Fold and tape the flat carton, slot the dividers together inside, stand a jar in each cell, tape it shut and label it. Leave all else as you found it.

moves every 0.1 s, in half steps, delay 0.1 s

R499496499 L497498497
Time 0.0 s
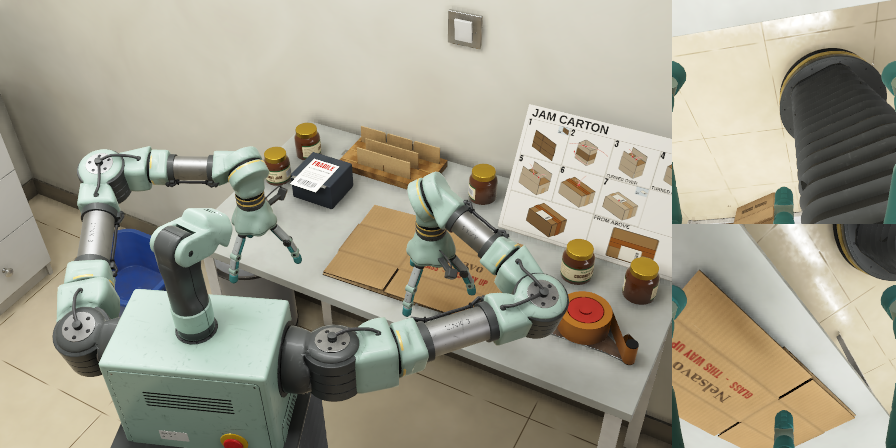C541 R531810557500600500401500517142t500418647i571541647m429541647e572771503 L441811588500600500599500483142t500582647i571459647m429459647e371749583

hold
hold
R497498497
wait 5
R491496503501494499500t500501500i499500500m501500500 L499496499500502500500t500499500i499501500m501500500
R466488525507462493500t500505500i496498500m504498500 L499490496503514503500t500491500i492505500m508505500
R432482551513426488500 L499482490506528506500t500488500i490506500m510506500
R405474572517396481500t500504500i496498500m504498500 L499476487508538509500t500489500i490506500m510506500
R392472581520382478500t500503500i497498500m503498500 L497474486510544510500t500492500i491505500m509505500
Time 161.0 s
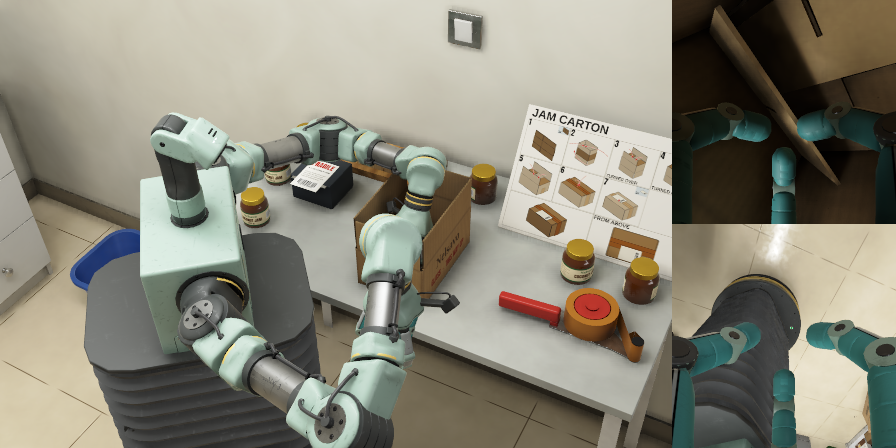C541 R510769482500600500436500423039t500472646i524514647m476514647e492739421 L518831593473589462546546576022t500519633i516490633m484491633e478786658

L493488493494500503500
L493488493494500503500
L493488493494500503500
L493488493494500503500
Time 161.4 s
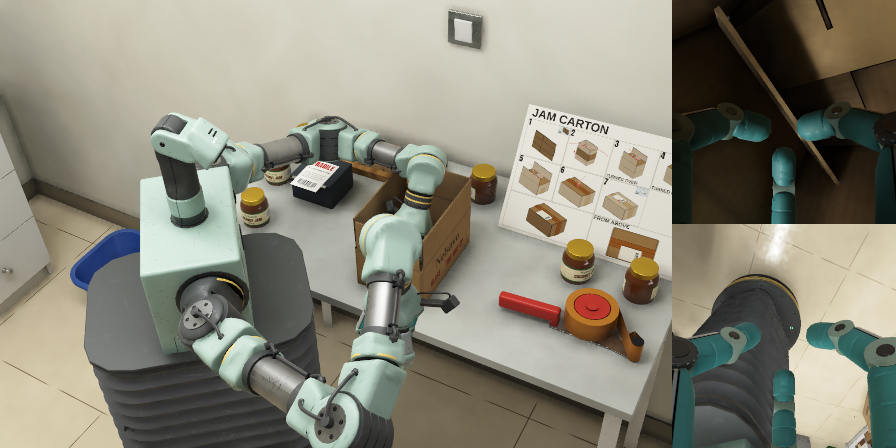C541 R510769482500600500436500423039t500472646i524514647m476514647e492739421 L517829592472587460545549574022t500519633i516490633m484491633e478786658

L493488493496500504500
L492488491496500504500
L492488491
L493490493496500501500
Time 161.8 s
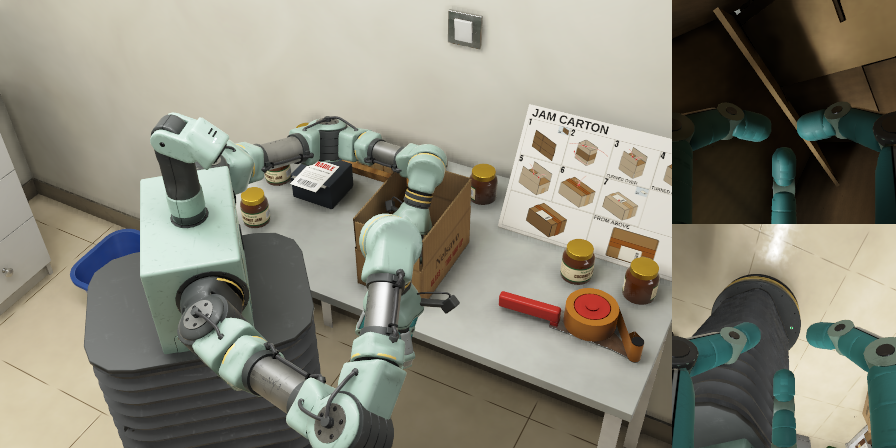C541 R510769482500600500436500423039t500472646i524514647m476514647e492739421 L516828590470585458544552573022t500519633i516490633m484491633e478786658

hold
hold
hold
L500498500
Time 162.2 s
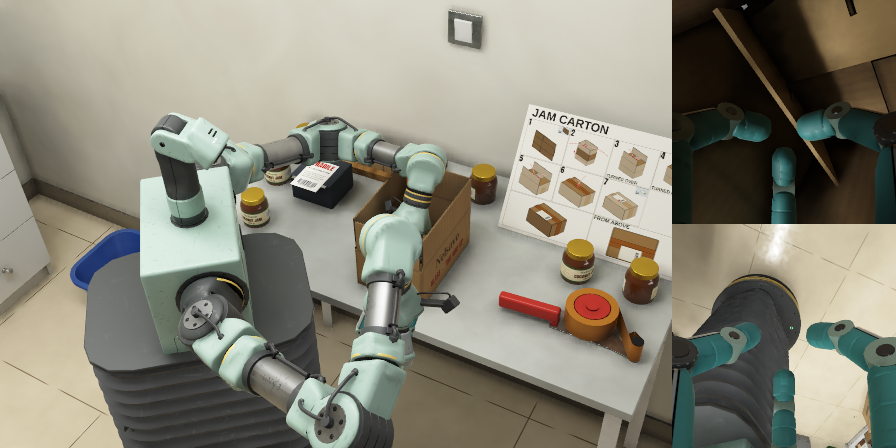C541 R510769482500600500436500423039t500472646i524514647m476514647e492739421 L516827589469585456544553572022t500519633i516490633m484491633e478786658

L503498497
L506498497500498497500
L507498496499498496500
L507500496497496494500
L506502494497496494500
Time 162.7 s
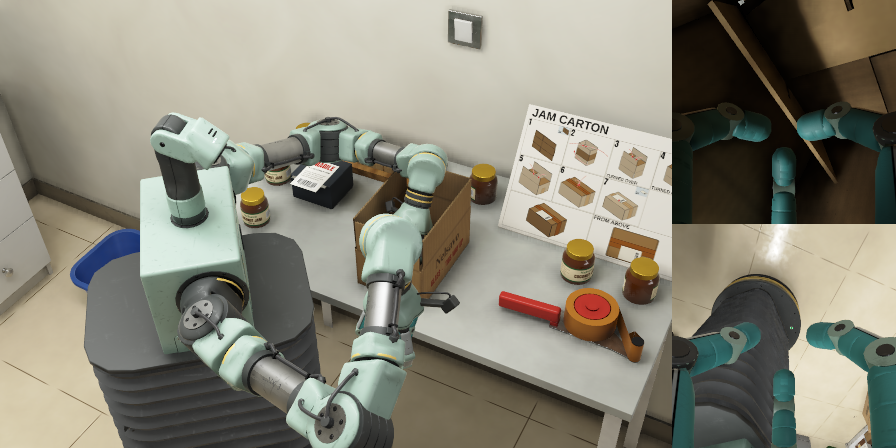C541 R510769482500600500436500423039t500472646i524514647m476514647e492739421 L517827589470585456544553572022t500519633i516490633m484491633e479786657

L506502494497494494500
L507502496496494493500
L506504494496494493500
L503506494496496493500
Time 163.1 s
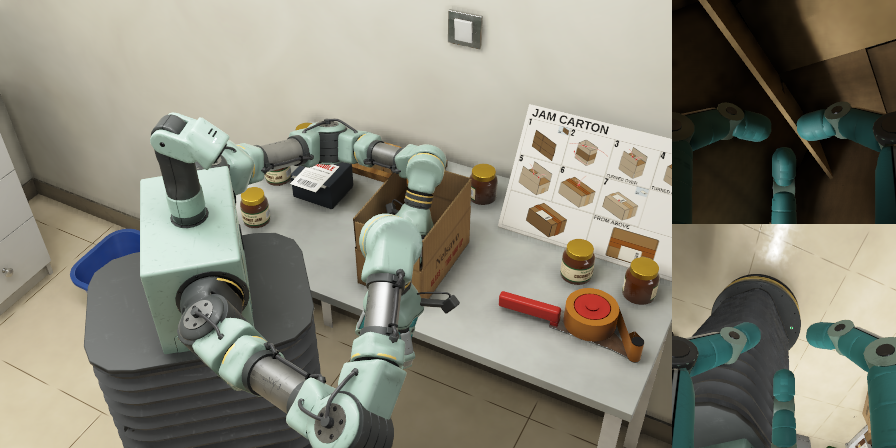C541 R510769482500600500436500423039t500472646i524514647m476514647e492739421 L518828588474585454544553573022t500519633i516490633m484491633e478788657

L500508494496496496500t500496498i496503497m504503497
L497510494t500492496i490506494m510506494
L496512493497498497500t500489493i485509489m515509489
L494512494t500491495i488507492m512507492
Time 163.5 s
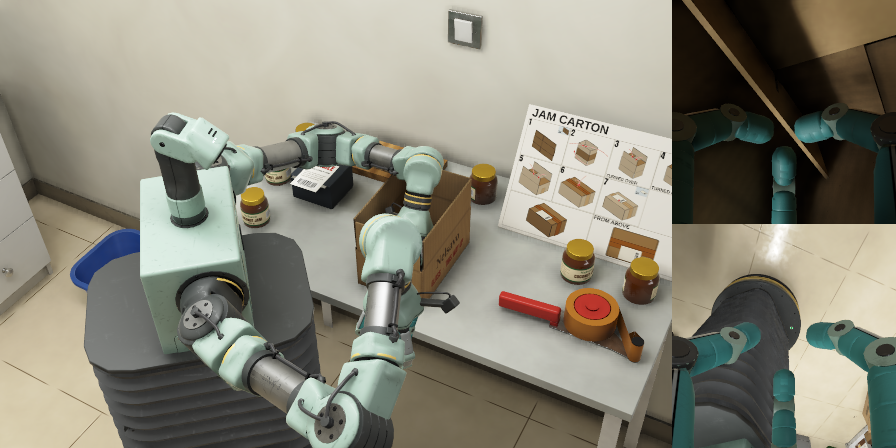C541 R510769482500600500436500423039t500472646i524514647m476514647e492739421 L519829587478585452544553573014t500516631i513493631m487493630e477790658

L496508496t500505503i507496505m493496505
Lt500507505i510495507m491495507
Lt500508505i511495507m489494508
Lt500503502i505498503m495498503
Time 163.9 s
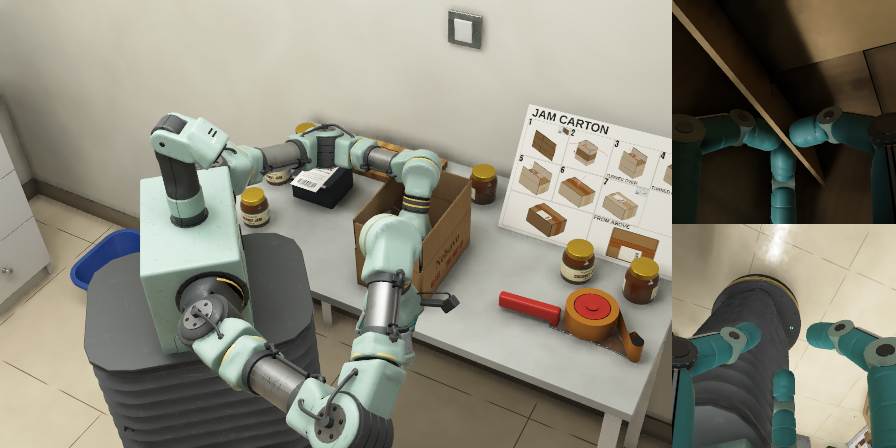C541 R510769482500600500436500423039t500472646i524514647m476514647e492739421 L519831586479584451544553572011t500515631i511493631m489493630e476791658

Li501500500m499500500
Lt500498499i499501499m501501499
hold
hold
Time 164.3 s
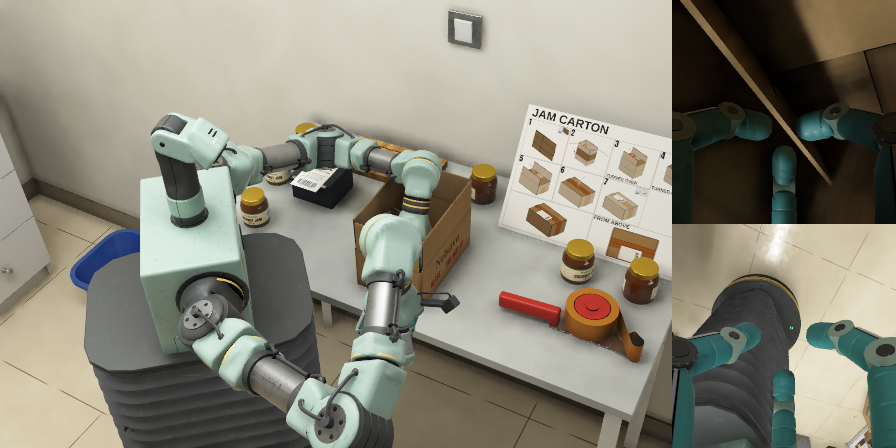C541 R510769482500600500436500423039t500472646i524514647m476514647e492739421 L519831586479584451544553572020t500518633i516491633m484491633e476792658

hold
Lt500496500i496502500m504502500
Li495502500m505503500
Lt500496500i495502500
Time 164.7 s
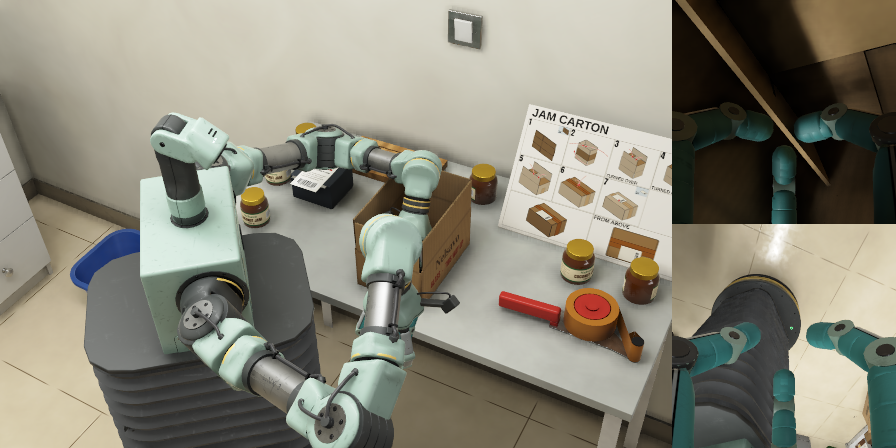C541 R510769482500600500436500423039t500472646i524514647m476514647e492739421 L519831586479584451544553572017t500516633i515492633m485492633e476792658

Lt500496500i495503500m505503500
Lt500496500i495503499m505503499
Lt500496500i495503499m505503499
Lt500501499i495503499m501500499
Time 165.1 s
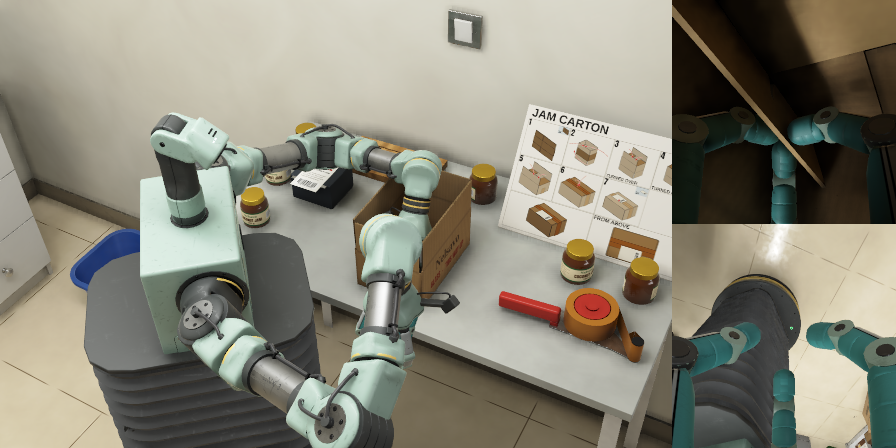C541 R510769482500600500436500423039t500472646i524514647m476514647e492739421 L519831586479584451544553572006t500511633i509494633m491495633e476791658

Lt500499499i497502499m501501499
Lt500492494i491507491m510506491
Lt500484488i482511481m519511482
Lt500479483i477514472m524514473
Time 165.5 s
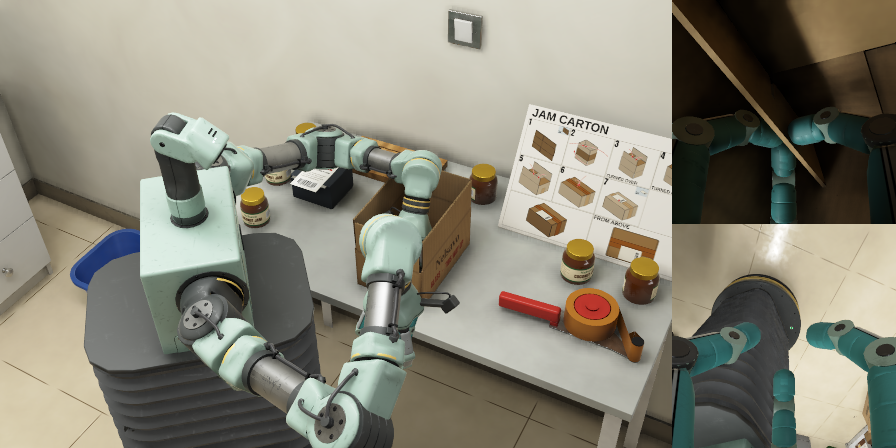C541 R510769482500600500436500423039t500472646i524514647m476514647e492739421 L519831586479584451544553572002t500511633i506495633m493495632e476791658

L497500500i478514474m523514475
Li478515475
Lt500481484i478515475
L497500500
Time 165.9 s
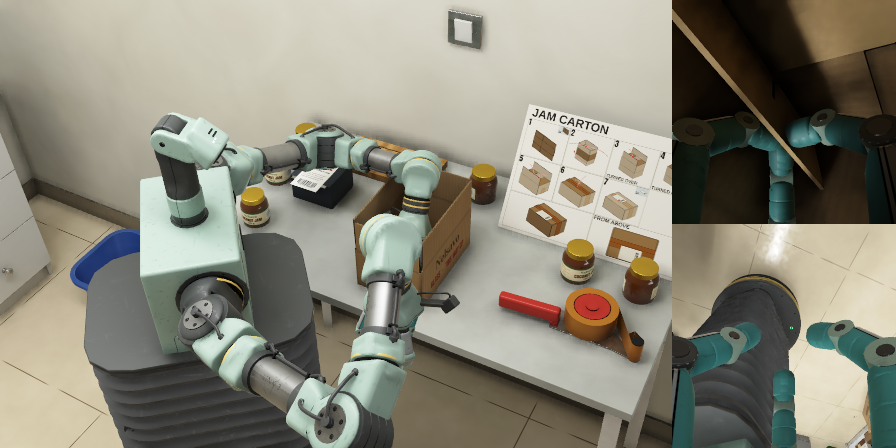C541 R510769482500600500436500423039t500472646i524514647m476514647e492739421 L519831586479584451544553572000t500509632i505495631m495495631e476792658

hold
hold
L497502500
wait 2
Rt500498501i503502501m497501501
Rt500485505i514508504m486508504
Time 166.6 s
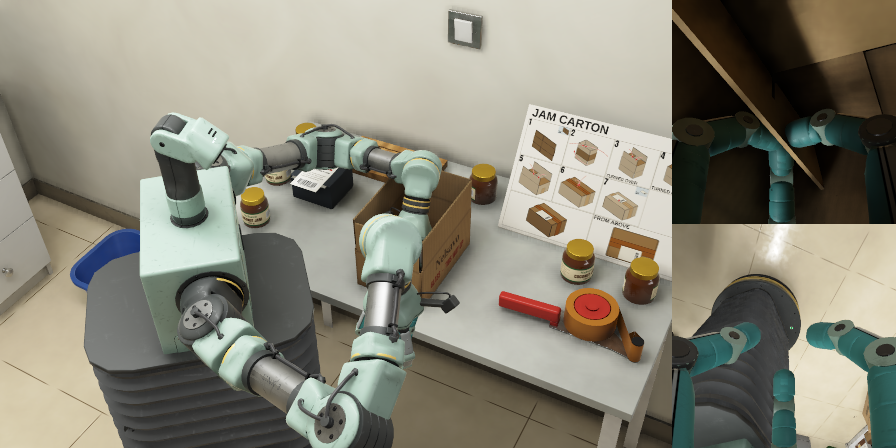C541 R510769482500600500436500423039t500472646i524514647m476514647e492739421 L519831586479584451544553572000t500509632i505495631m495495631e476792658

Rt500465505i530518504m470517504
Rt500456501i540523500m460523500
Rt500462496i535520496m465520496
Rt500477495
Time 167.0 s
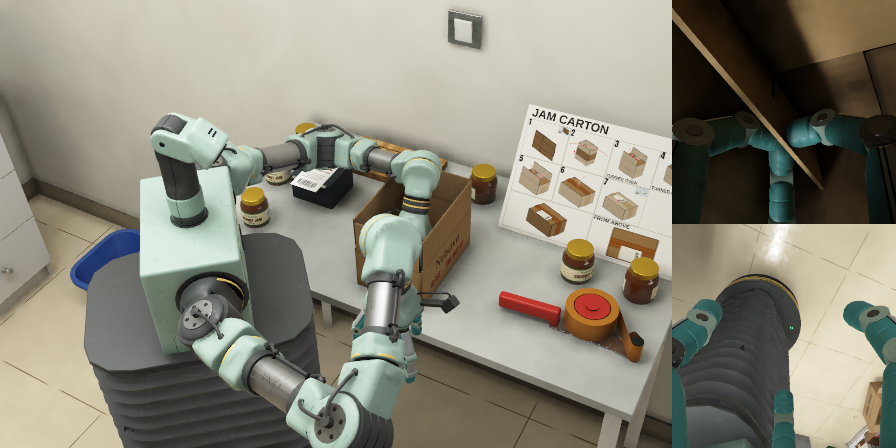C541 R510769482500600500436500423114t500434651i556532651m444532651e492739421 L519831586479584451544553572000t500509632i505495631m495495631e476792658

hold
Li479515475m521515475
hold
hold
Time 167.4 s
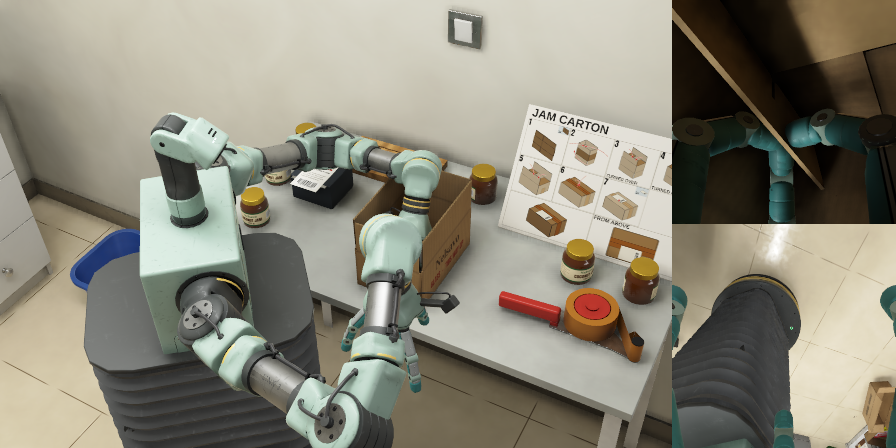C541 R510769482500600500436500423142t500418647i570541647m429541647e492739421 L519831586479584451544553572000t500509632i505495631m495495631e476792658

L503492506
L505484511501500499500
L508476514513504490500m522515475
L505472514524506479500i478515475
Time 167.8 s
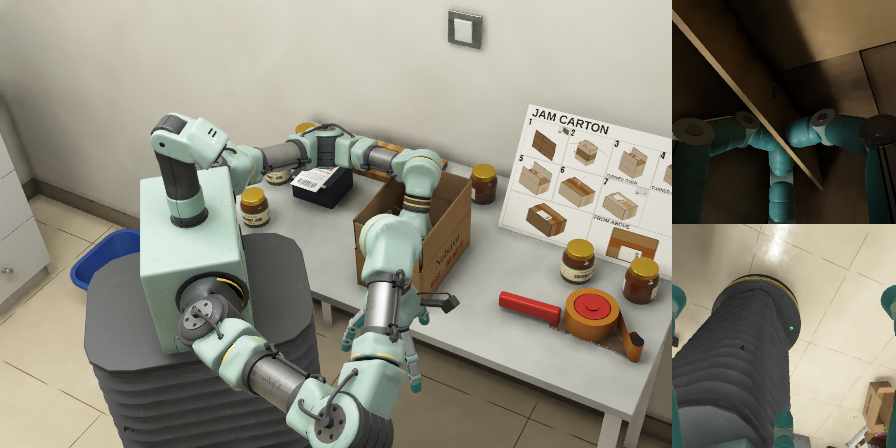C541 R510769482500600500436500423142t500418647i571541647m429541647e492739421 L519830587479585451544553573000t500510632i505495631m495495631e476791658

L503470511539510468500
L500470508548512460500
L498470507552514456500
L498466510550514457500
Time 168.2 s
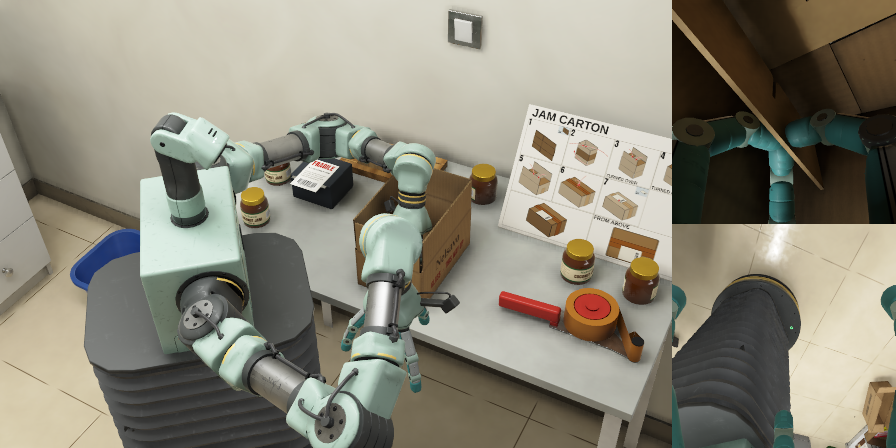C541 R510769482500600500436500423142t500418647i571541647m429541647e492739421 L521827589491595470555530578000t500510632i505495632m495495631e478784659

L505448517539518465500
L511426526524522479500
L516406534512528489500
R498496510500498500500t500504500i496498500m503498500 L518394539504528496500
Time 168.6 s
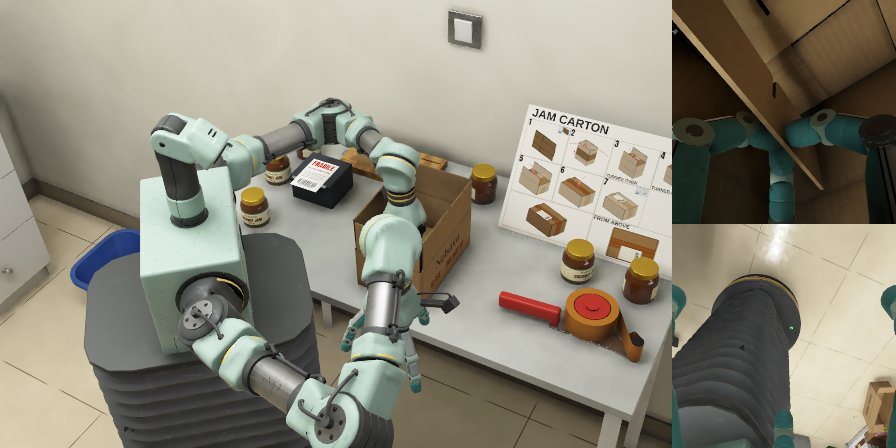C541 R510769482500600500436500423142t500418647i571541647m429541647e492739421 L522819593507599490565503576000t500510632i505495632m495495631e482773658

R500492547500482500500t500512500i489494500m510494500 L518380536501522499500
R505488592500462500500 L514368529
R507484629500446500500t500508500i498499500m506497500 L511358526
R508484647499440501500t500506501i490494502m510495502 L509360527
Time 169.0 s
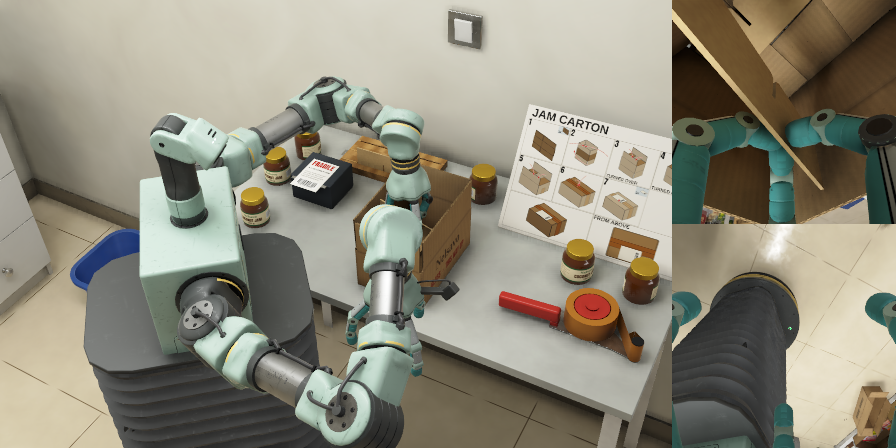C541 R511768489500600500445500417125t500429647i561535647m439535647e496738425 L525801598507599490573502568000t500510632i505495632m495495631e482760659

R508482653500438500500t500497500i498499500m501499500 L502376542
R508482653500438500500t500499499m501499499 L492402563
R507486651500436500500t500500499m497501499 L478434593
R508492653500436500500t500516501i481489500m519489500e558480644 L468462617
